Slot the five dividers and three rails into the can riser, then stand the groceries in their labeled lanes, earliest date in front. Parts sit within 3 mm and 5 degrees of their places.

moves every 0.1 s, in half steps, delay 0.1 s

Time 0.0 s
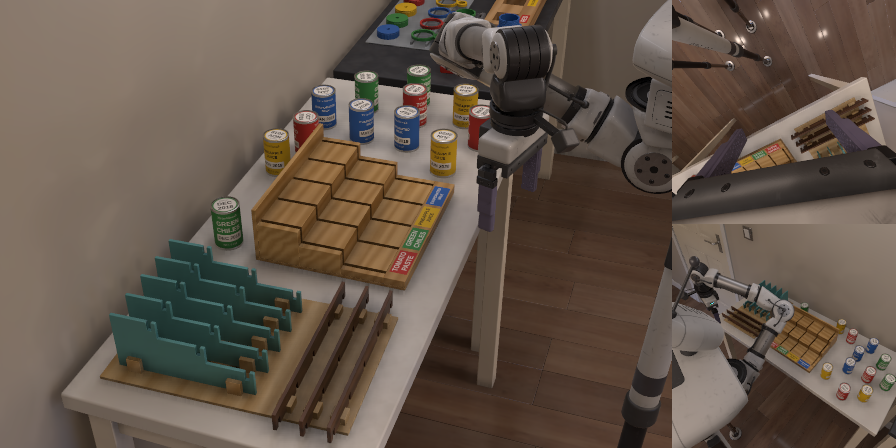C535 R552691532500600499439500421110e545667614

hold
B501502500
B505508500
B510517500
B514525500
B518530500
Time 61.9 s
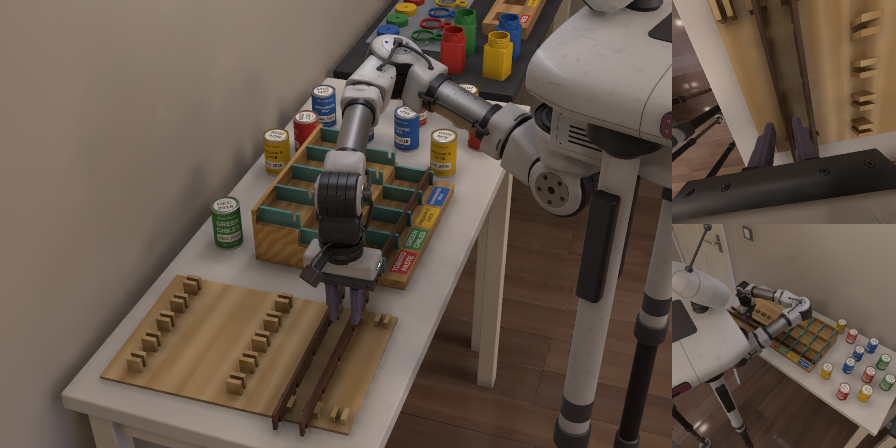C535 R494750542500600500405500533024e516684628

hold
hold
hold
R500520500
R502540499501498502500
R500544500
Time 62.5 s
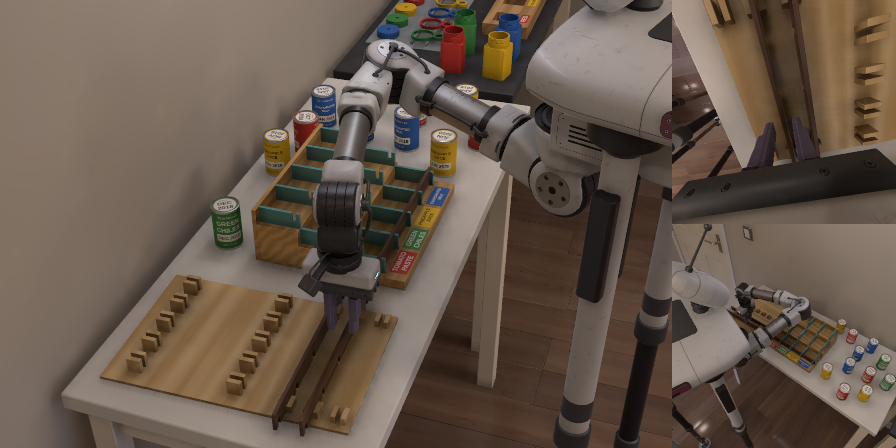C535 R493754541500600499405500533024e515685627

R500536500
R500520500
R500506500
hold
hold
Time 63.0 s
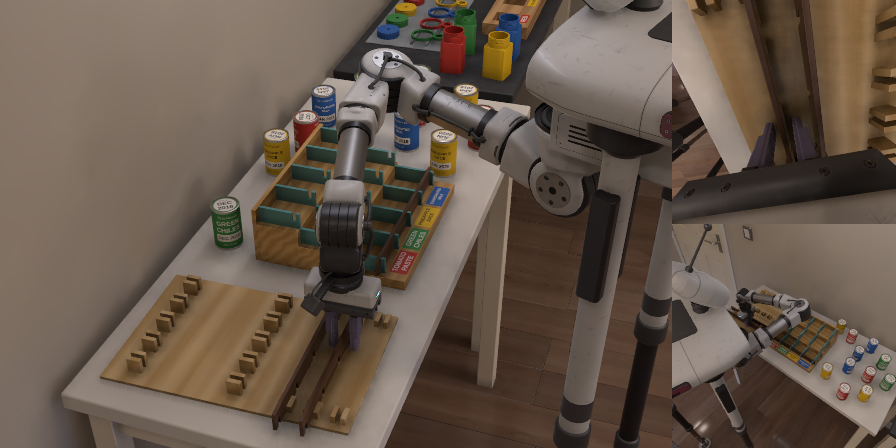C535 R493761540499600500405499532024e514689627

R500500500500500500476
hold
hold
hold
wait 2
R501484502
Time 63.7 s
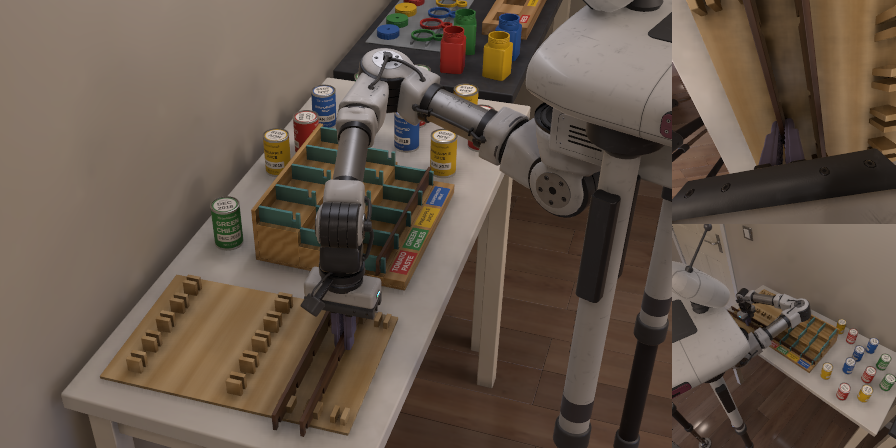C535 R493761540499600500405499532005e514689627

R502454506
R503430522
R507422546e544472542
R511430570500502500500e560482558
R513446588e573490566
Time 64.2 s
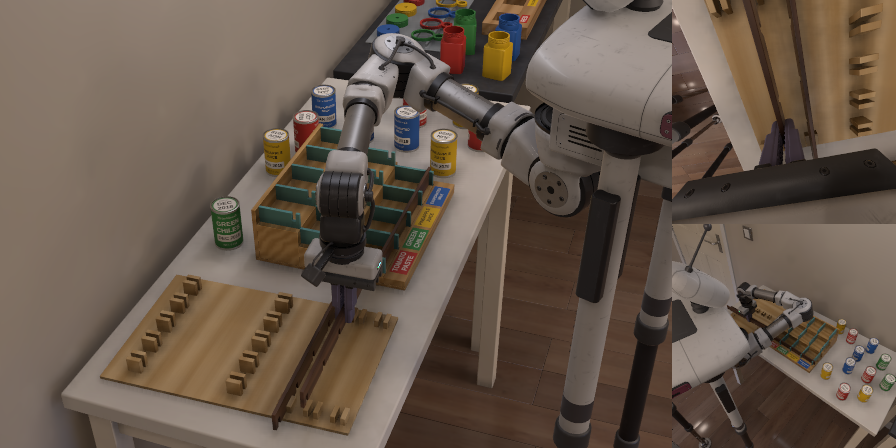C535 R494748546499600500405499532005e520683632

R514462599e585494570
R516474602499502498500
R515484607
R515490607
R515494607502502499500
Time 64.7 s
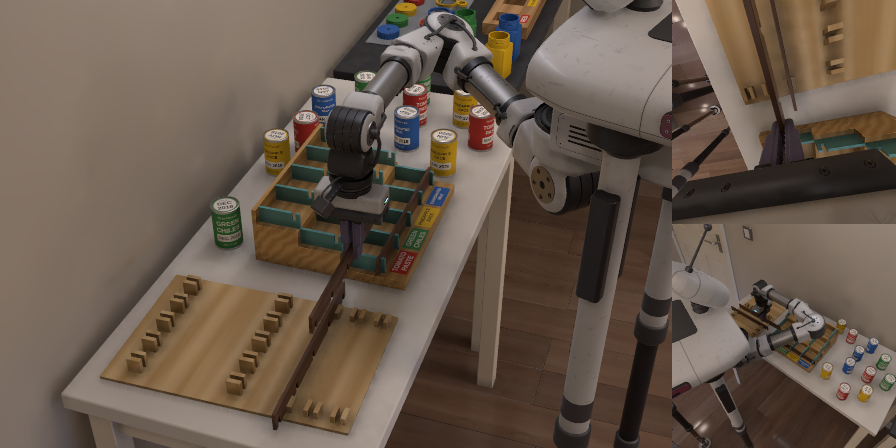C535 R498738573499600499406499533005e543683651

R515496607
R515500607
R515502607
R515502607500502500500
R515500607
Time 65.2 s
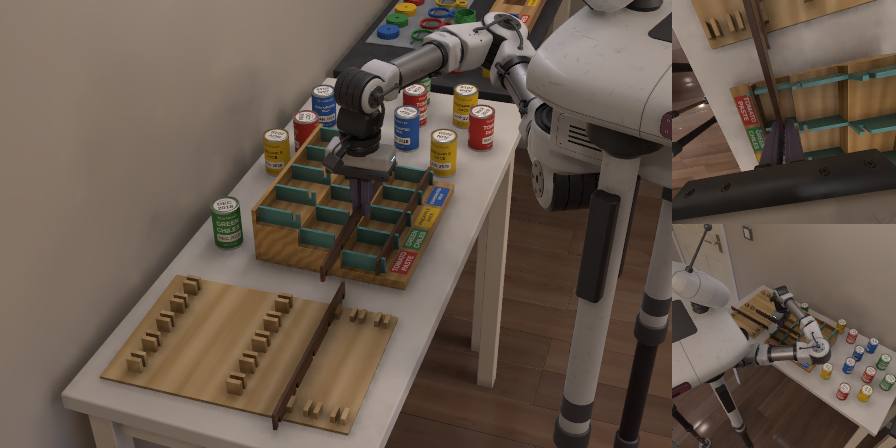C535 R503737602499600500406499534005e570689662

R515502607502502499500
R514502603
R513506588
R510508566
R505508540
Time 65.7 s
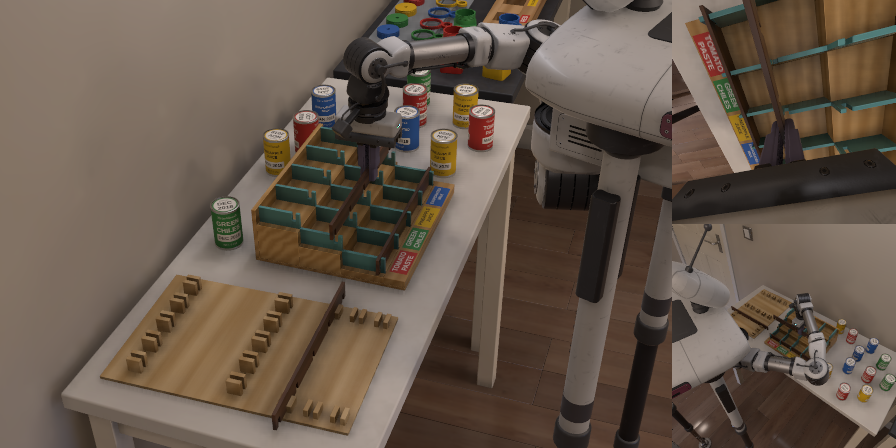C535 R507738630499600500407499536005e589694664

R501504516
hold
hold
R501510497499502498500
R501520497
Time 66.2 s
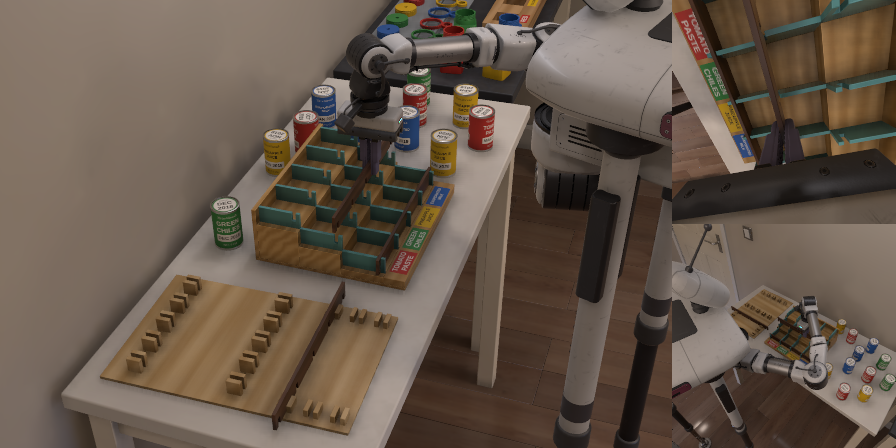C535 R508739635499600500407499536005e592695664

R500524500
R500526500
R500526500
R500524500
R500524500e501522502
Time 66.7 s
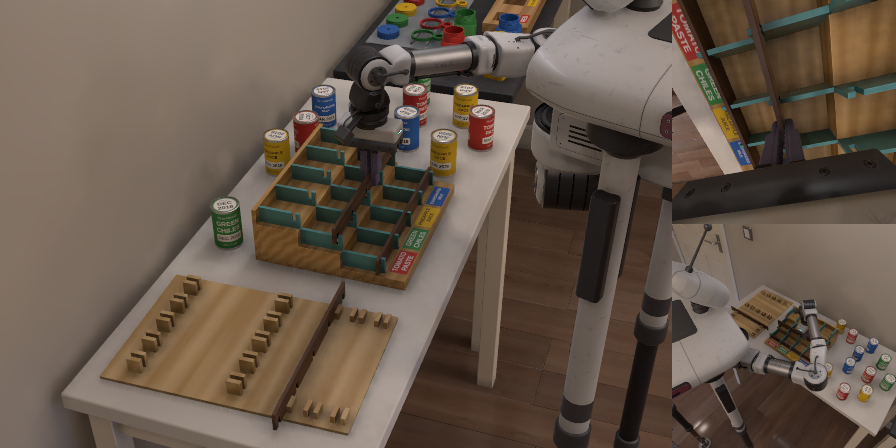C535 R508746635500600500407500536005e592698664

R500522500e505520503
hold
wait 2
R500502500500500500519
hold
hold
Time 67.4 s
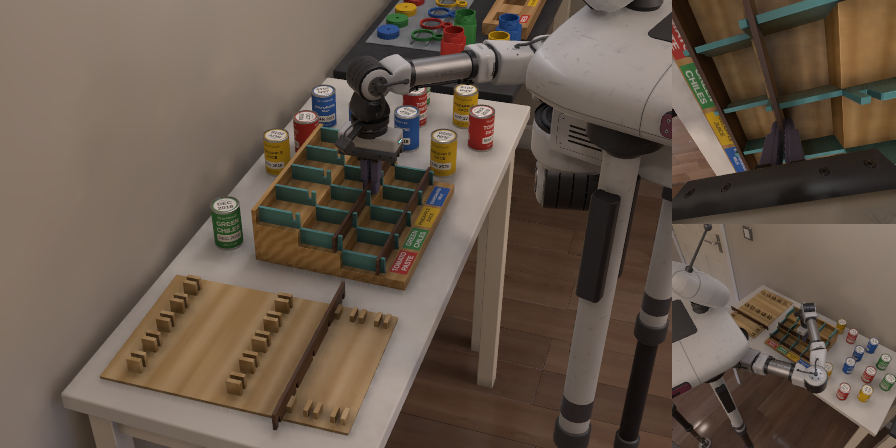C535 R508750635500600500407500536005e592701664

hold
hold
hold
R500484500
R500456500
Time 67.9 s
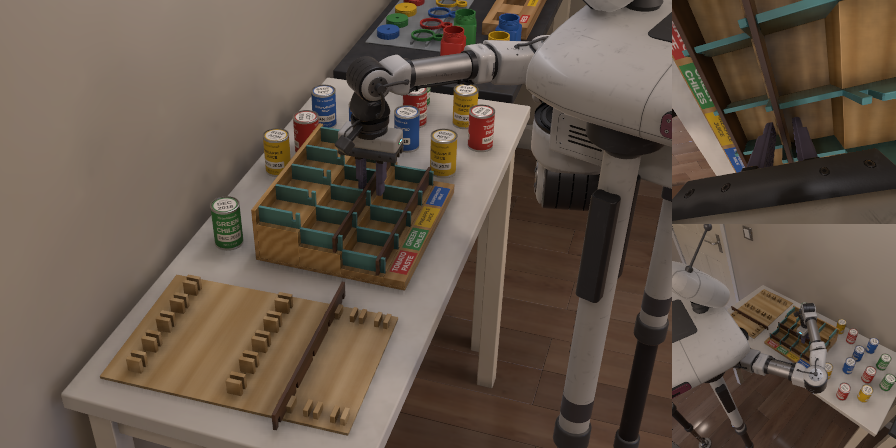C535 R508750635500600500407500536024e592701664

R496440482
R488440451
R479454425
R476472409
R476484403500498500500
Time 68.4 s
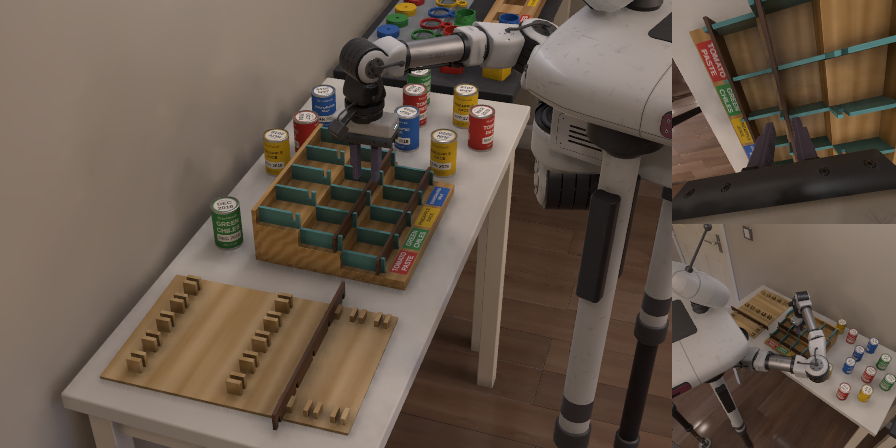C535 R505736623500600500407500536024e585693664

R473490401
R475496401
R476498403498498501500
R475498401
R473500401
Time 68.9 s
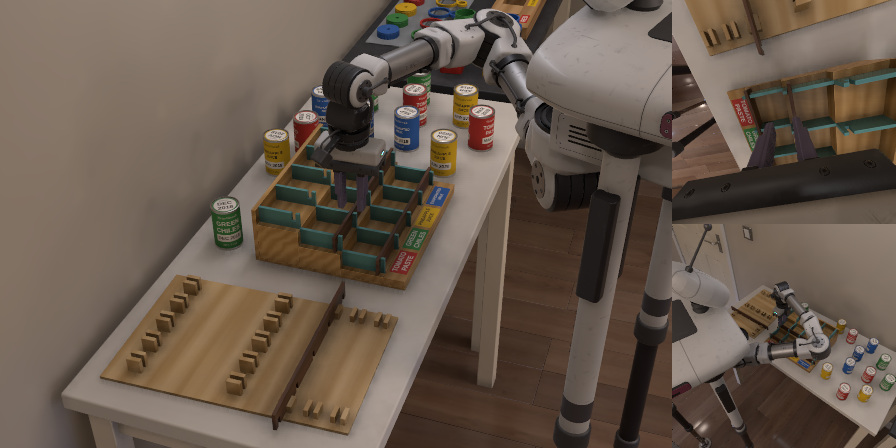C535 R498734596500600500406500535024e563686660

R473502401500498500500
R473504401
R475506401
R475510401
R474518403499498503500
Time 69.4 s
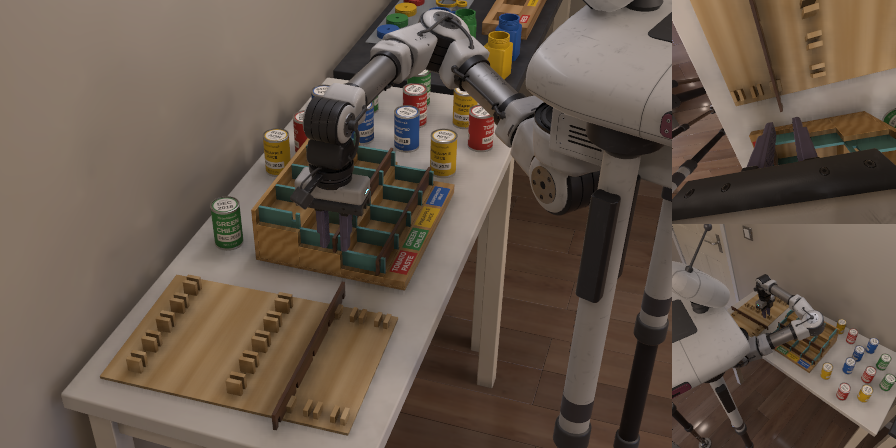C535 R491735572500600500406500534024e538680647

R474526405
R478538415e431516439
R482552428
R487558449
R492552475
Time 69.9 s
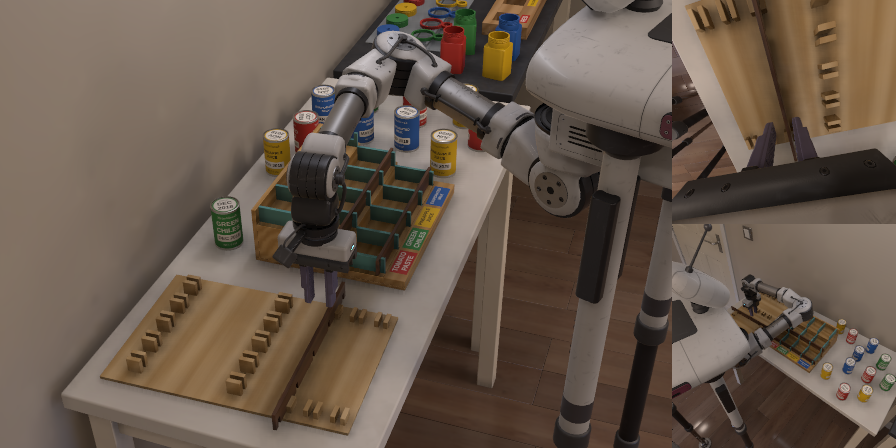C535 R484746546500600500406500533024e518682631

R498536494
R500516500500498500500
hold
R500498500500500500500
hold
R500510500
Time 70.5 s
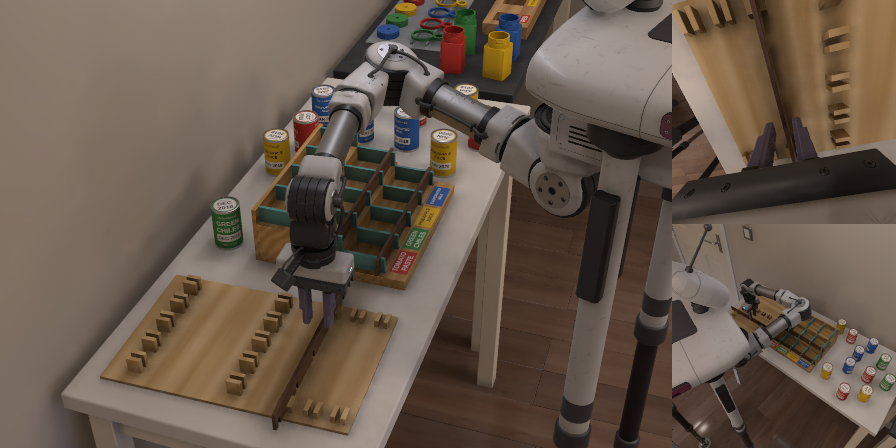C535 R483752544500600500405500532024e515686628

R500532500
R500544500
R500542500
R500528500
R500512500
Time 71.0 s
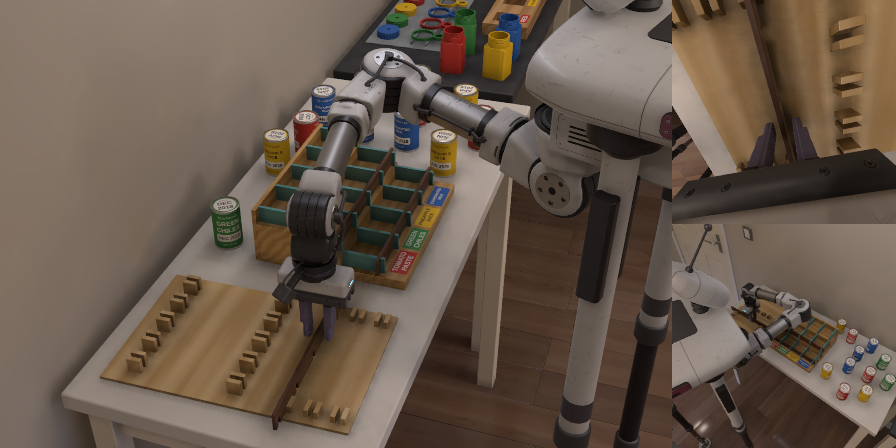C535 R483760544500600500405500532024e514689628

hold
R500500500
hold
R500500500500500500476
hold
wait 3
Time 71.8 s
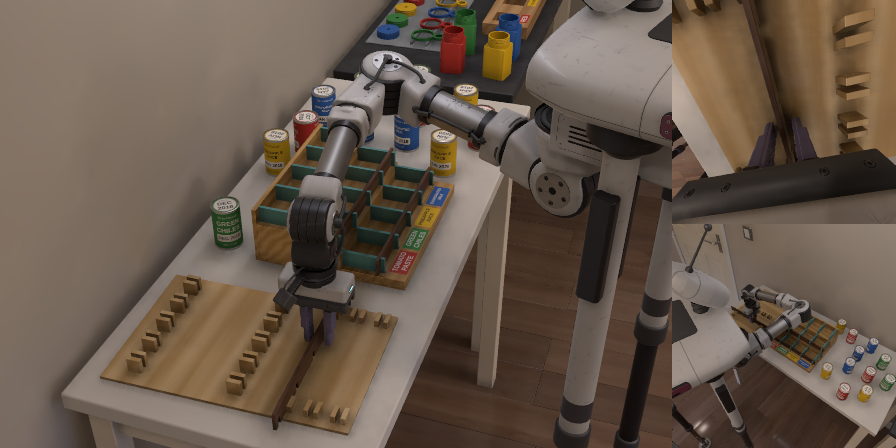C535 R483761544500600500405500532016e514690628

hold
hold
hold
R500484500
R501456502
R500432513
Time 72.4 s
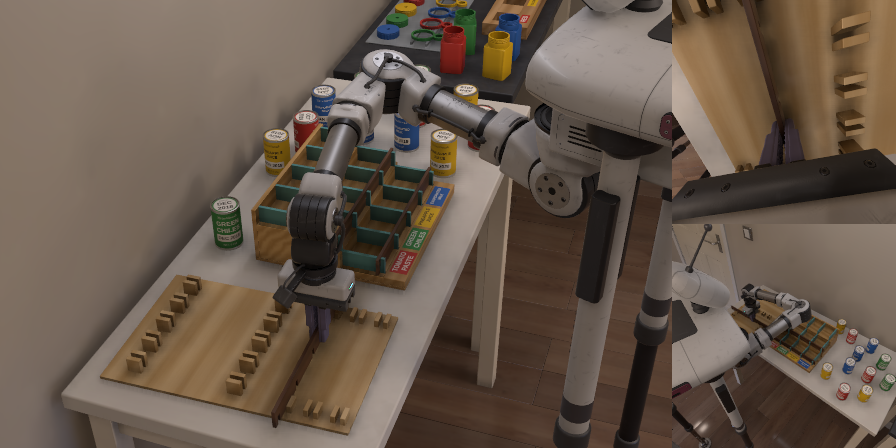C535 R483759544500600500405500532005e514690628

R501416529
R504416549
R505430570
R505446585500502500500
R504460594
